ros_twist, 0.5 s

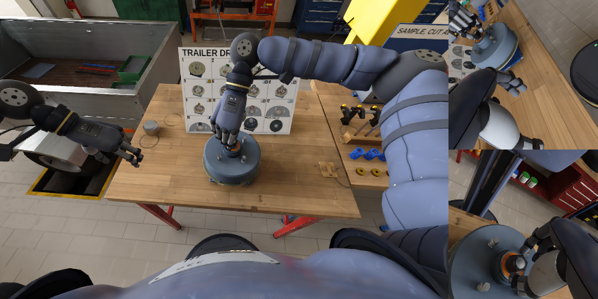R 402 -69 1010, -1 1 -100, -88 48 1, 18, tips 15 24 124, 15 70 125, 7 44 74, -10 40 66, -21 39 59. L 390 249 987, 0 0 -100, 17 99 0, 75, tips 15 -2 124, 24 -92 125, 6 -92 125, -10 -40 66, -21 -39 60. Base. Head -7 56. Camera 121 -9 1392, 55 -7 -83, -13 -99 0

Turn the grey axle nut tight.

right_twist: {linear: {x: -0.003, y: 0.001, z: -0.001}, angular: {x: 0.00, y: 0.00, z: 2.10}}
right_gripper: {position: 0.018}
right_thumb: {thumb_x: 0.000, thumb_y: 0.000, thumb_z: 0.000}
right_index: {index_x: 0.000, index_y: 0.000, index_z: 0.000}
right_middle: {middle_x: 0.000, middle_y: 0.000, middle_z: 0.000}
right_ring: {ring_x: 0.000, ring_y: 0.000, ring_z: 0.000}
right_little: {little_x: 0.000, little_y: 0.000, little_z: 0.000}
left_twist: {linear: {x: 0.000, y: 0.000, z: 0.000}, angular: {x: 0.00, y: 0.00, z: 0.00}}
left_gripper: {position: 0.075}
left_thumb: {thumb_x: 0.000, thumb_y: 0.000, thumb_z: 0.000}
left_index: {index_x: 0.000, index_y: 0.000, index_z: 0.000}
left_middle: {middle_x: 0.000, middle_y: 0.000, middle_z: 0.000}
left_ring: {ring_x: 0.000, ring_y: 0.000, ring_z: 0.000}
left_little: {little_x: 0.000, little_y: 0.000, little_z: 0.000}
cmd_vel: {linear: {x: 0.000, y: 0.000}, angular: {z: 0.000}}
head: {pan: 0.00, tilt: 0.00}
